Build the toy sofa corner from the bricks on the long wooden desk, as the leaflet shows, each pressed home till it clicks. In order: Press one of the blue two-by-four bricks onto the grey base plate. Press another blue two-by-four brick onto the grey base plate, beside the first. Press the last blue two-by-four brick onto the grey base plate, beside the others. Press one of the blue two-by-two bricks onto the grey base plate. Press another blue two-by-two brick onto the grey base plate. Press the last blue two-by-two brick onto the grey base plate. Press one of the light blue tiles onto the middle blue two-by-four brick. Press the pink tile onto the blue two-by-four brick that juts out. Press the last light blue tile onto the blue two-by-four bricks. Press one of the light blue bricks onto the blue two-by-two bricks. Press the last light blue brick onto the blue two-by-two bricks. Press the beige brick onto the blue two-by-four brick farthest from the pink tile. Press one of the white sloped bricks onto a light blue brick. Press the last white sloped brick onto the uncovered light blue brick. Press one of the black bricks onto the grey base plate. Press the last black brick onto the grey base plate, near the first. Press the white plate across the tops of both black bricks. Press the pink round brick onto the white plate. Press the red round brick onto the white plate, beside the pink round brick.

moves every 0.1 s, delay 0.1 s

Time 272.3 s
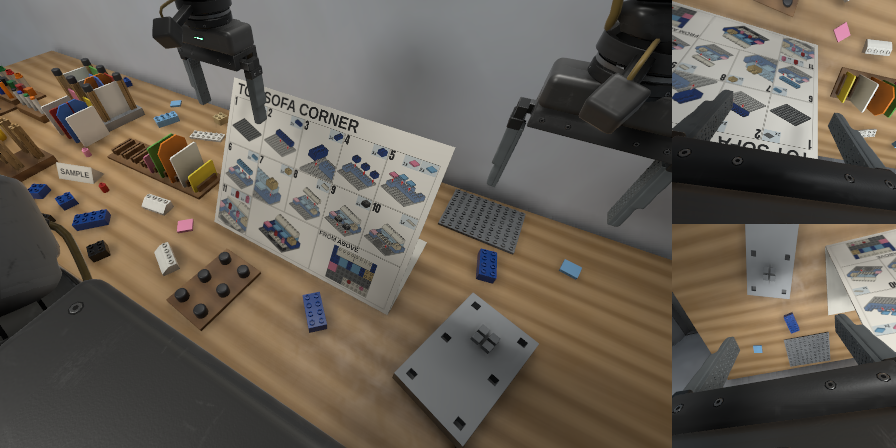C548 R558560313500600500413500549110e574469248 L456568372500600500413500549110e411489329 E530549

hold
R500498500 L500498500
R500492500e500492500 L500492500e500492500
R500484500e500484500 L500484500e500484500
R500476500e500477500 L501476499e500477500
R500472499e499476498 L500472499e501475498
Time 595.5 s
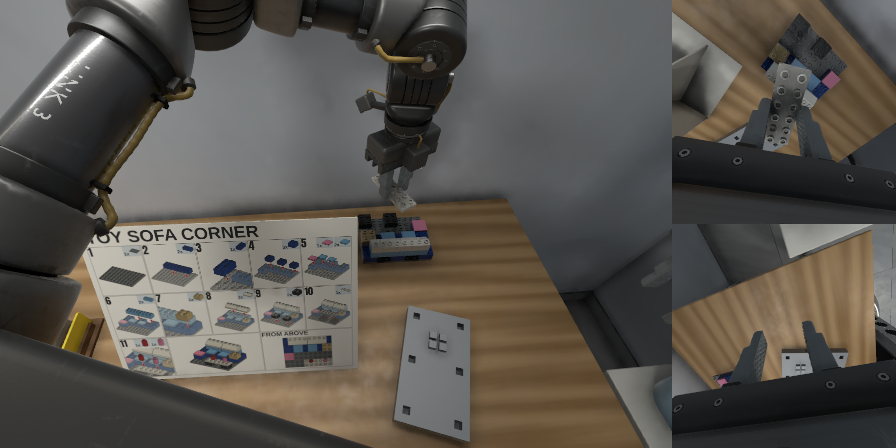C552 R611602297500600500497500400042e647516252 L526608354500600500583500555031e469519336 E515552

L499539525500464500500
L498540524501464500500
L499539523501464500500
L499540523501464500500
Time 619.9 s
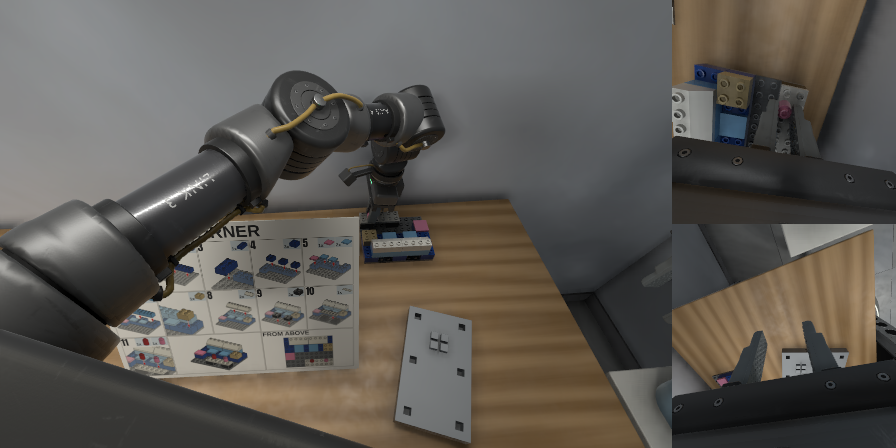C552 R611601297500600500497500400042e648516252 L520648372487599499494500600015e488558332 E515552

hold
L500498500
L501490499
L504480495500503499500
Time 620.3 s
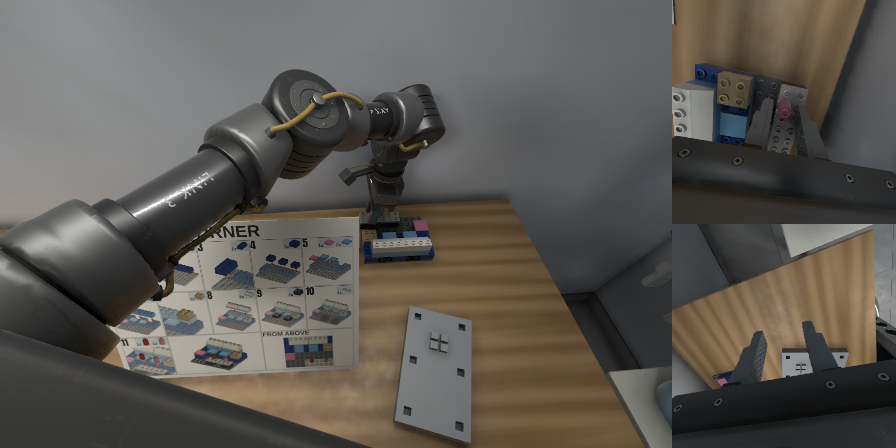C552 R611601297500600500497500400042e648516252 L520648372487599499494500600026e488557332 E515552

L514473483500510499500
L525472470500517498500
L531472461499521498500e503470497
L531472459499522498500e507465494
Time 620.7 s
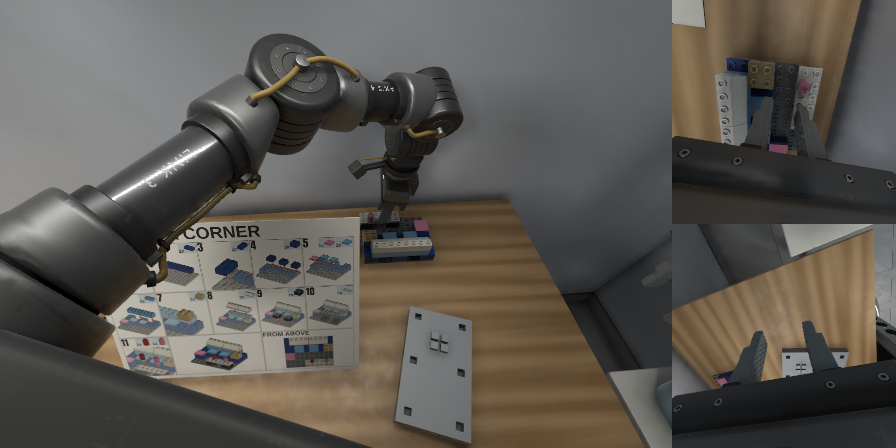C552 R611601297500600500497500400042e648516252 L527638364489599502509499600026e486549334 E515552

L525475454499524498500e505465494
L517478451499524498500e499472497
L509481449499525498500
L504483447498525498500
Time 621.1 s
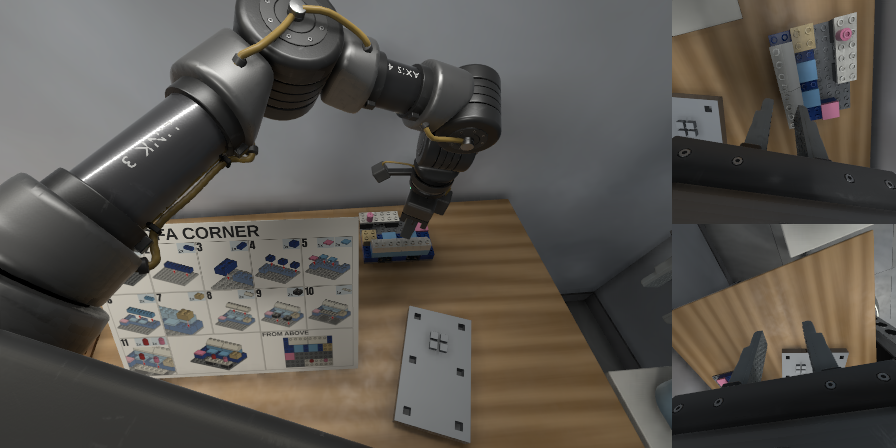C552 R611602297500600500497500400042e647516252 L537628345493600504541500591026e486536332 E515552

L499486445498525498500
L497488445498525498500
L494490444498525499500
L492491443498525499500e503487495
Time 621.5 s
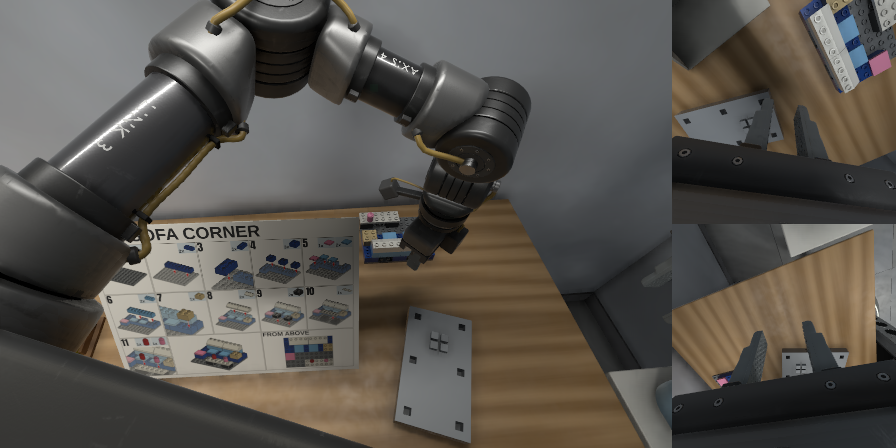C552 R611602297500600500497500400042e648516252 L537622324497600504570499571026e484529332 E515552

L491491443498524499500e506487493
L491491444497524499500e509489491
L491492447497523500500
L491493452497520500500
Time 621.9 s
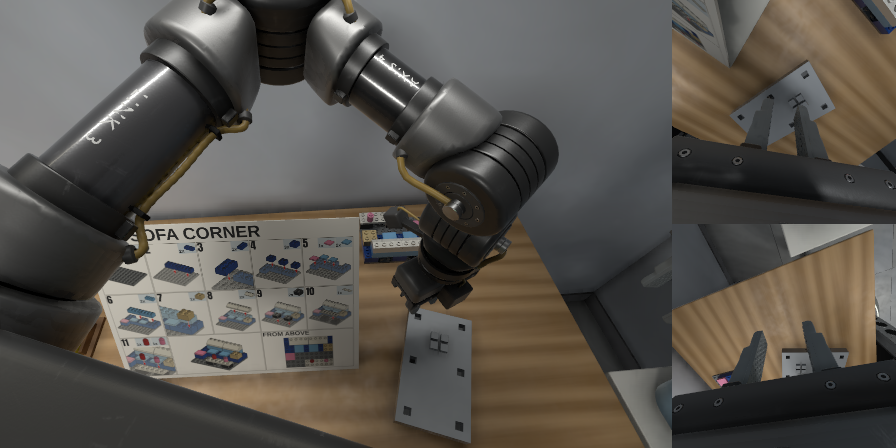C552 R611602297500600500497500400042e648516252 L533619301499600502590500543026e486524330 E515552

L493494463498515500500
L495496474499511500500
L498498487499506500500
L499500495
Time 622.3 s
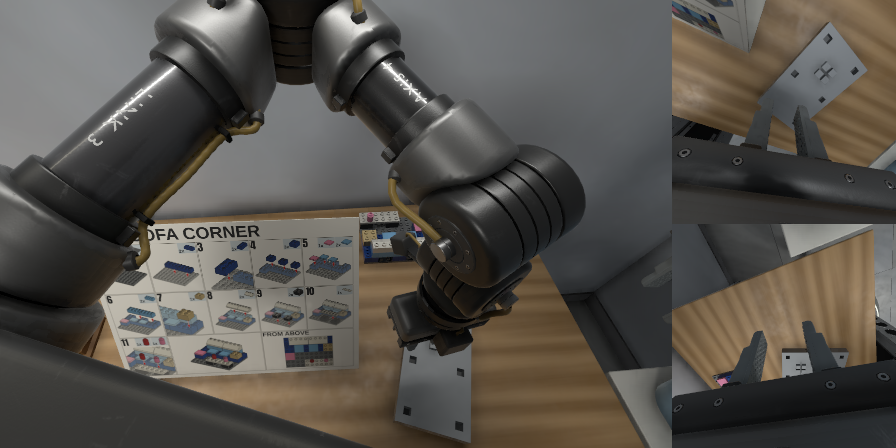C552 R611602297500600500497500400042e648516252 L531617287500600501597500524026e491522326 E515552

hold
hold
hold
B500500505
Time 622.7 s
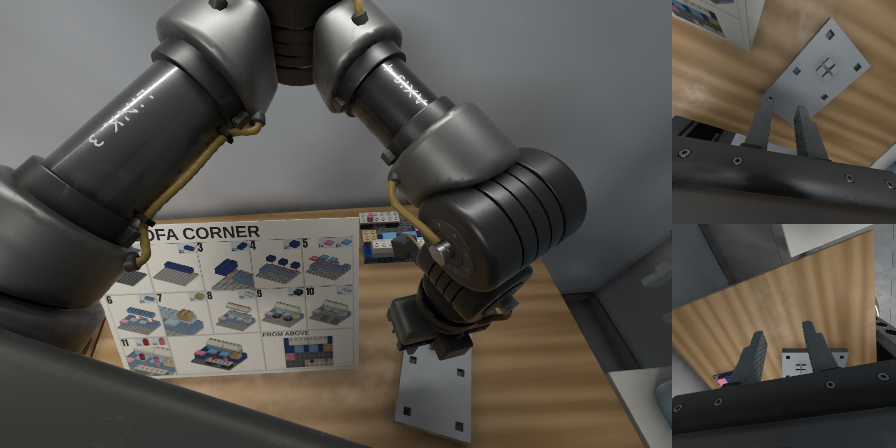C552 R611602297500600500497500400042e648516252 L531617287500600500597500524026e491522326 E515552

B500500519
R499500501 B500500537
B500500550
L498500502 B500500551
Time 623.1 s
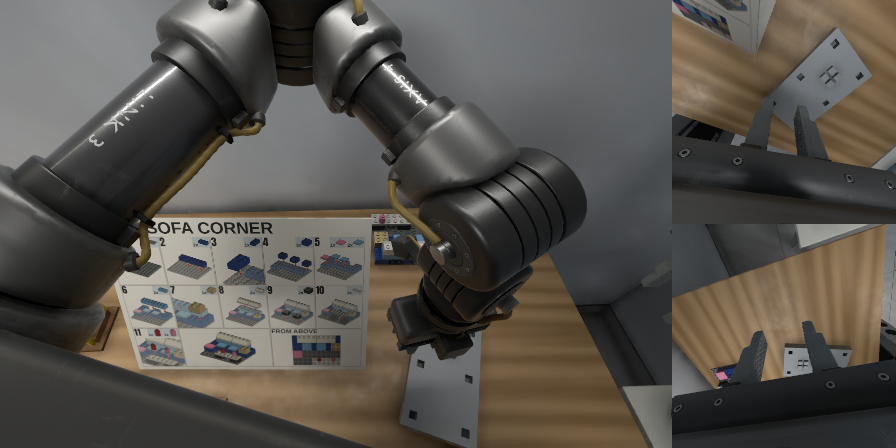C552 R611602298500600500497500400042e648516249 L530617287500600500597500524026e493522326 E515552

B500500541
B500500522
B498500512
R502500497 B495500519
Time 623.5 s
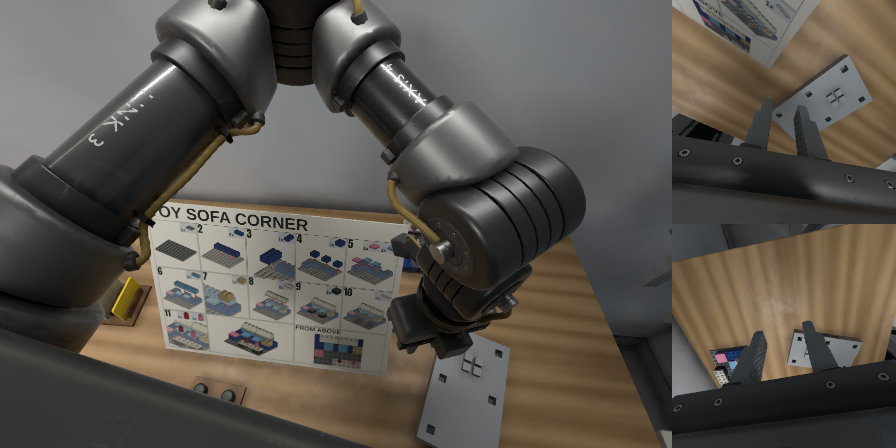C552 R611601297500600500497500400042e648516251 L531617287500600500597500524026e492522325 E515552

R500500499 B491500538
B487499555
R496498503 B485499566
B484499571
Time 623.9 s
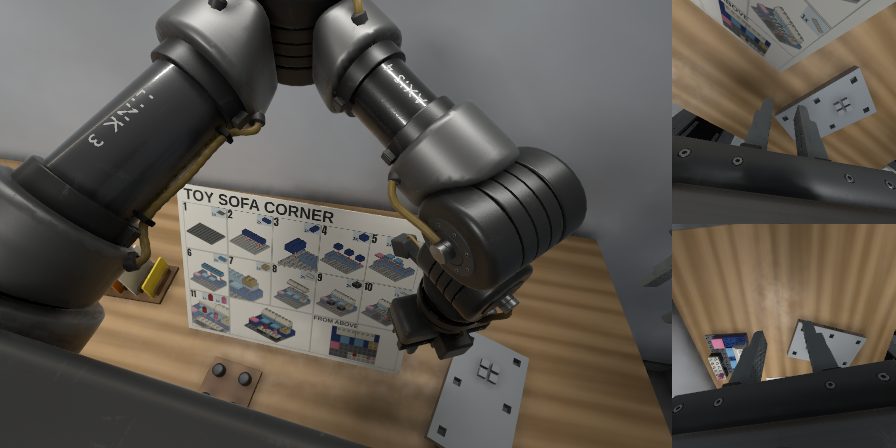C552 R610602297500600500497500400042e648516249 L531617287500600500597500524026e494522326 E515552

B484499569
B485499561
B488499550
B492500535
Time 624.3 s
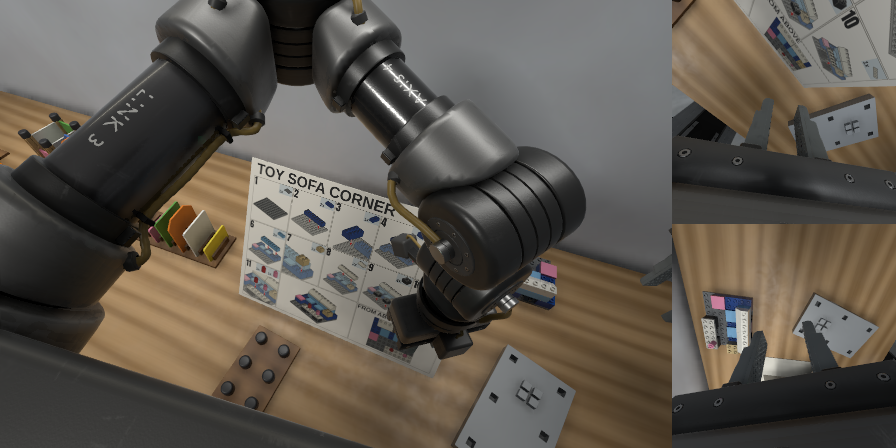C552 R611601298500600500497500400042e648516250 L531617287500600500597500524026e493522327 E515552

B496500517
R501501499
R502501498
hold
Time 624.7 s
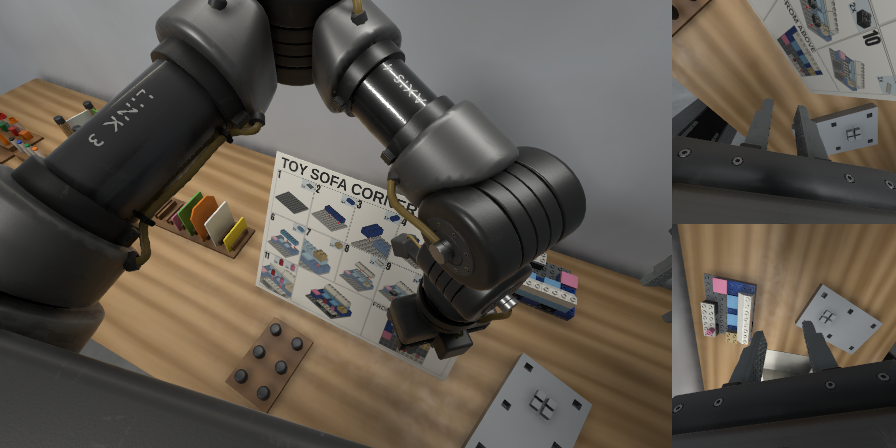C552 R611602297500600500497500400042e648516252 L531617287500600500597500524026e491522326 E515552

hold
L499500500
hold
hold
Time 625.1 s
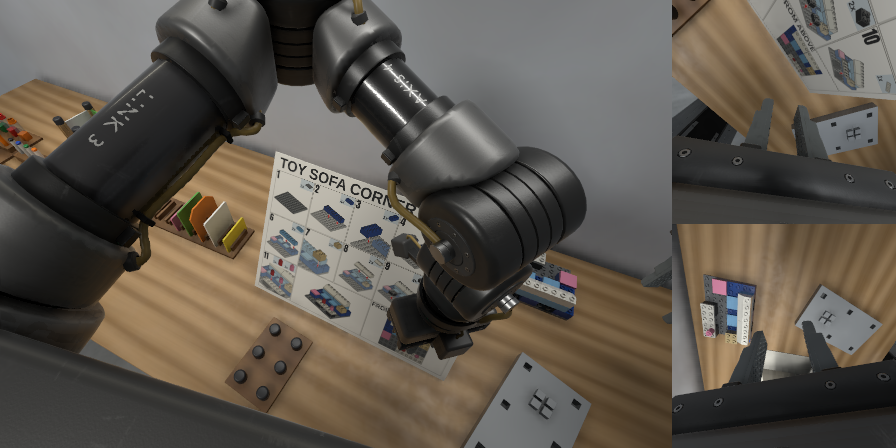C552 R611601297500600500497500400042e648516252 L531617287500600500597500524026e491522326 E515552

hold
L492501507500498500500
L483502516500494500507
L470504528500490500500
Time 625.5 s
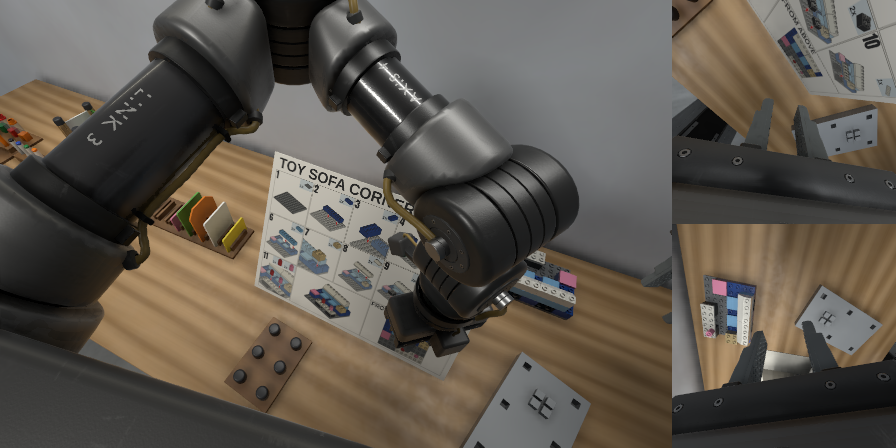C552 R611602297500600500497500400042e647516252 L529617289500600500597500526026e490522327 E515552

L461505537500487500500
L454505542500486500500
L451505544500485500500
L448506542500484500500e436503520
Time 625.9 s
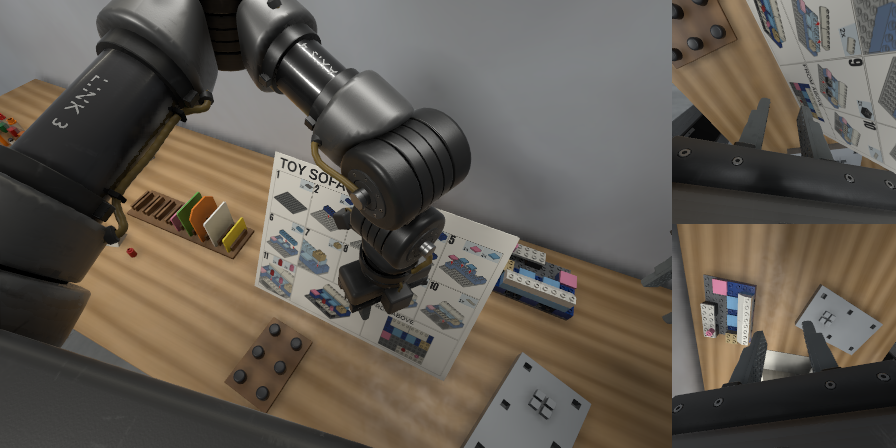C552 R611602297500600500497500400042e648516252 L513619303500600500591500542033e473524336 E515552

L446506540500483500500
L444505535500483500500
L443504532500484501500
L441504529500484501500
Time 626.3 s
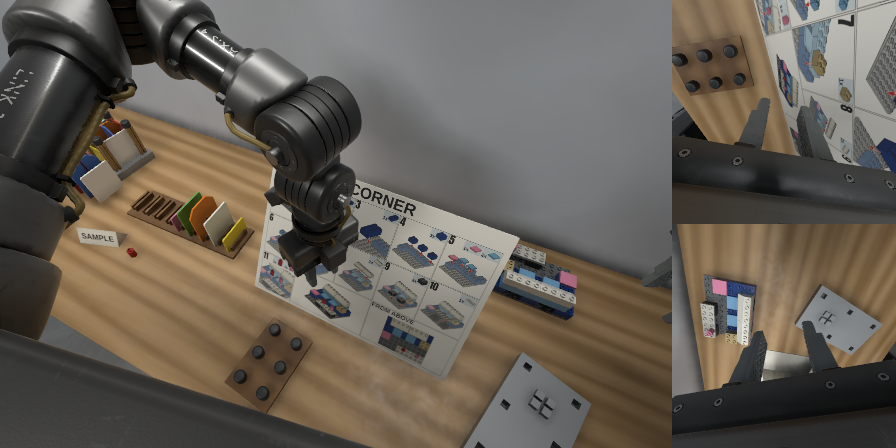C552 R611602297500600500497500400042e648516252 L491621318500600500578500562033e445526343 E515552

L439503526500484501500e429503494
L438503522501484500500e428503488
L437503520501484500500e429504482
L436503519500484500500e429506476
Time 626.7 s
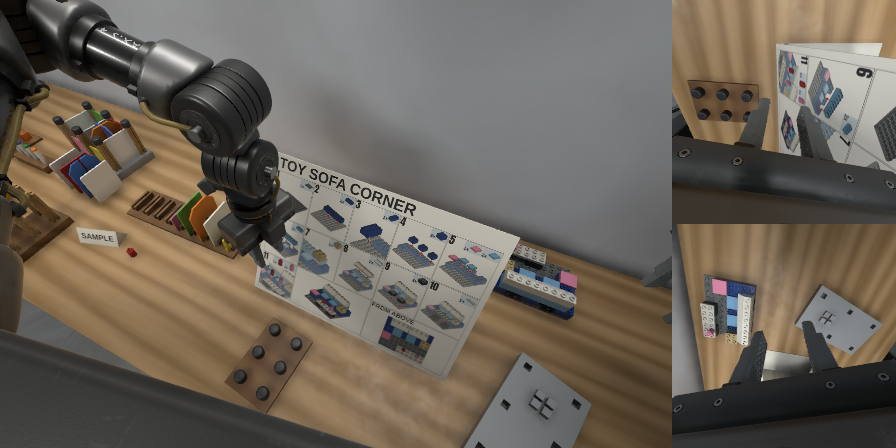C552 R611601297500600500497500400042e648516252 L467623328500600500562500578033e416528341 E515552

L436503518500484500500
L436503517500484501500
L436503517500484501500
L436502517500484501500
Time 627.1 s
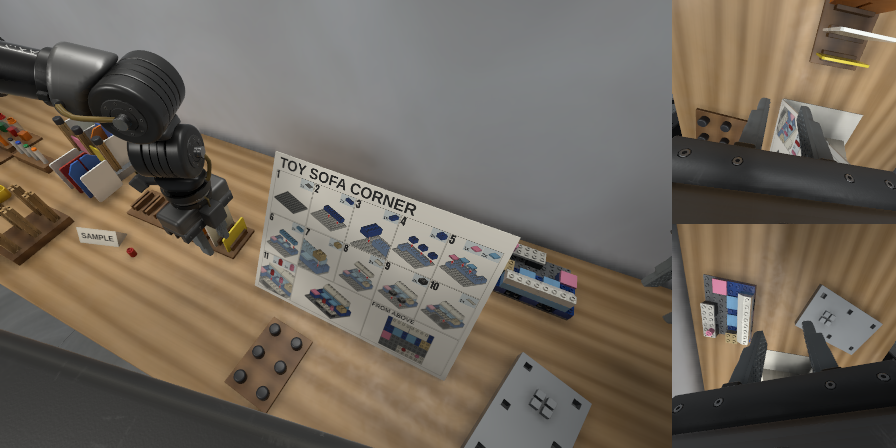C552 R611601297500600500497500400042e648516252 L441624335500600500543500590033e388531329 E515552

L435502517500484500500e451510459
L436503517501484500500
L436505517501485501500
L437509517500485501500
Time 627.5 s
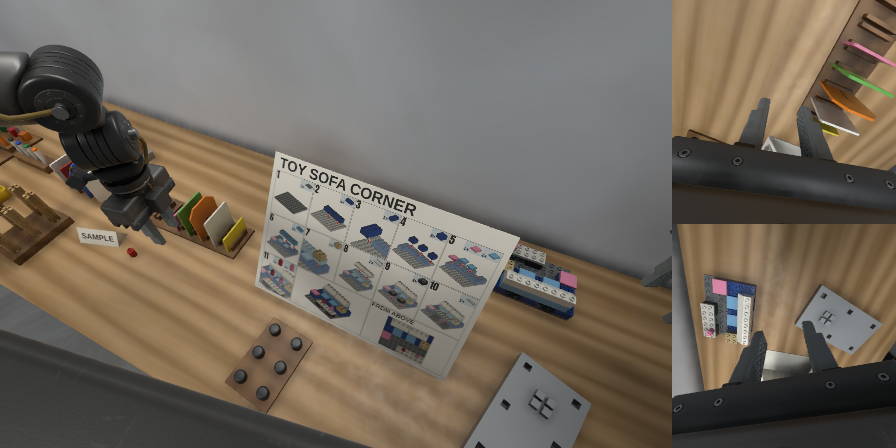C552 R611601297500600500497500400042e648516252 L415625342501600500522500598033e368536313 E515552

L438514517500485501500
L443524516500485501500
L449533514500487501500
L462540511501490501500
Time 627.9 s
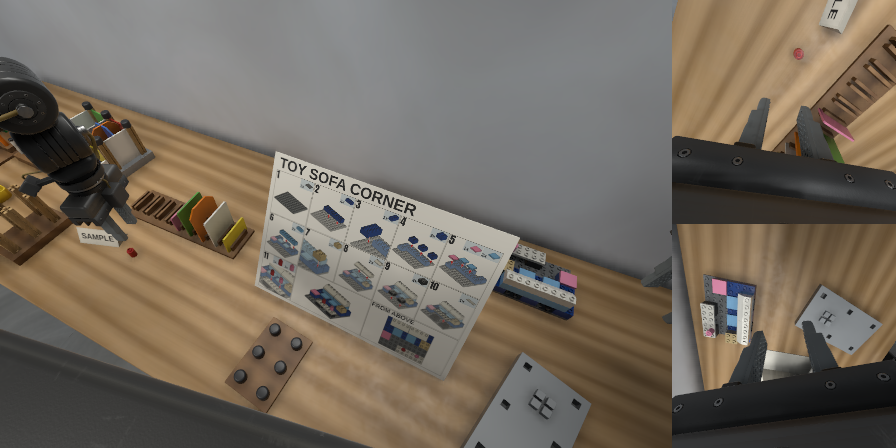C552 R611601297500600500497500400042e648516252 L390632348500600499501501600033e359543302 E515552

L476541508501494501500
L488536504
Re500500500 L496526502e503512505
L500513501501500500500e501509500
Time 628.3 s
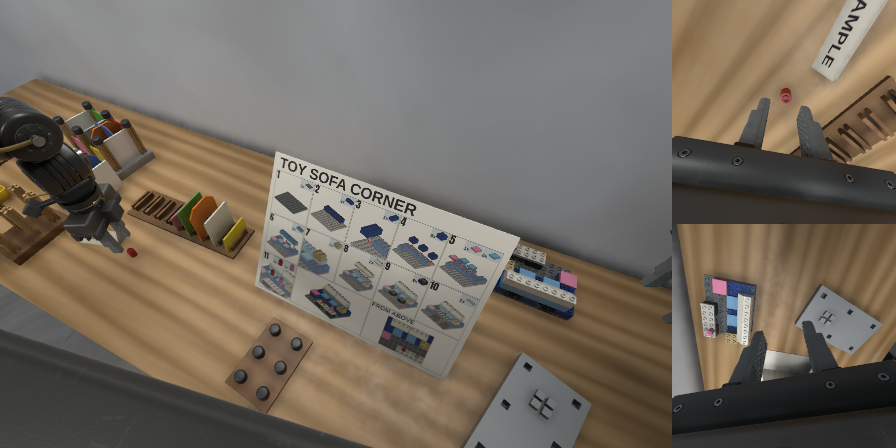C552 R611601297500600500497500400042e648516252 L381648350500600499494501600033e359548302 E515552

L501505501
hold
hold
hold
hold
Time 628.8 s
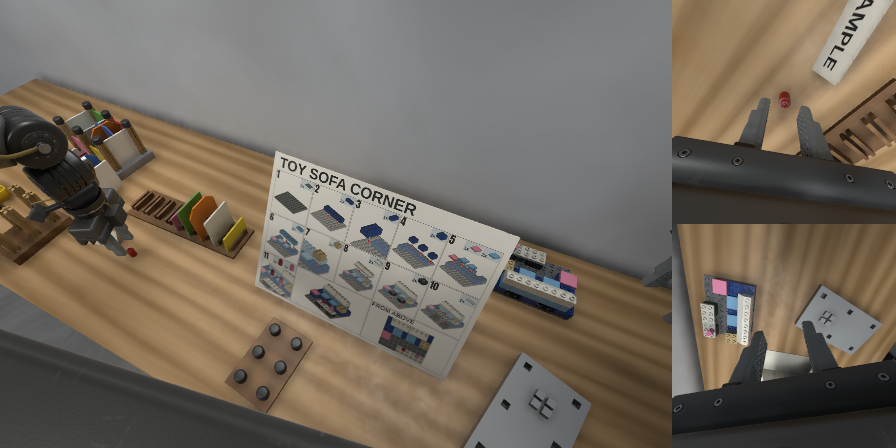C552 R611601297500600500497500400042e648516252 L381650351500600500494500600033e359550303 E515552

hold
L501499499
hold
L501500500
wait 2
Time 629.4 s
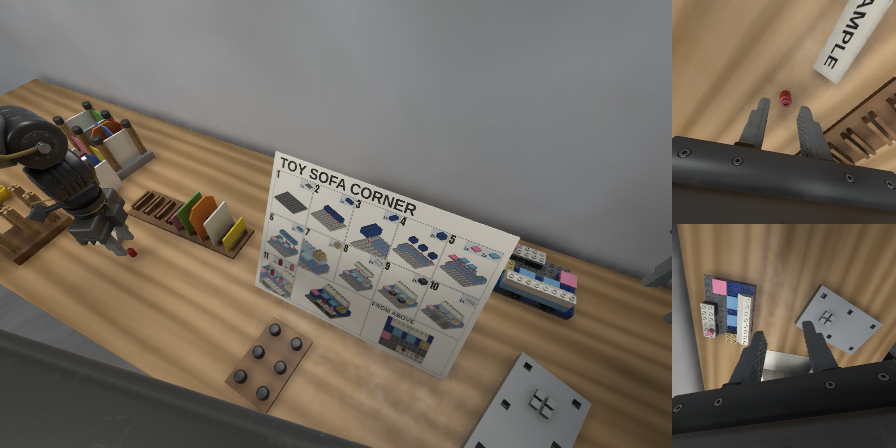C552 R611601297500600500497500400042e648516252 L381650351500600500494500600033e359550303 E515552

hold
L500508500
L500515501
L500518500
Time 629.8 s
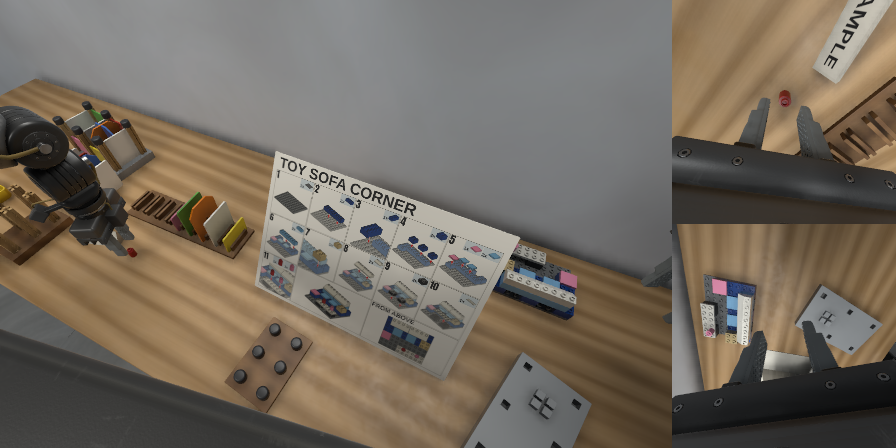C552 R611601297500600500497500400042e648516252 L382651351500600500494500600033e359550303 E515552

L500515500500500500468
L500509500
hold
L500500500
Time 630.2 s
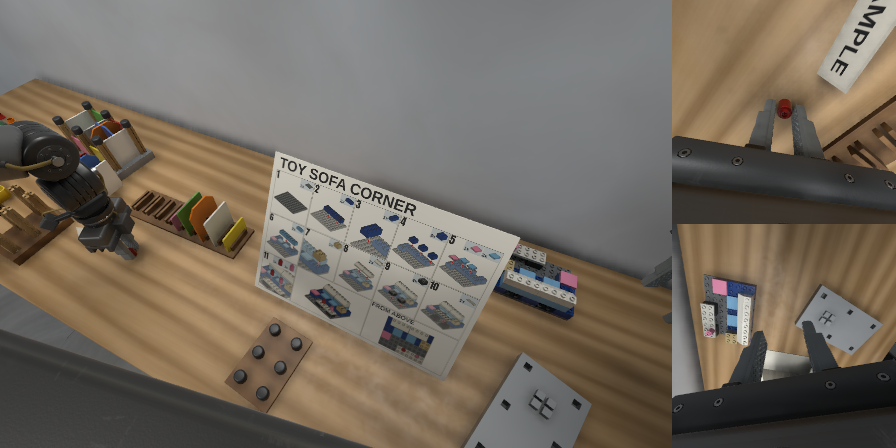C552 R611601297500600500497500400042e648516252 L381657351500600499494501600015e361553305 E515552

L500498500
L500489500
L503477499500501500500
L517464496500507500500
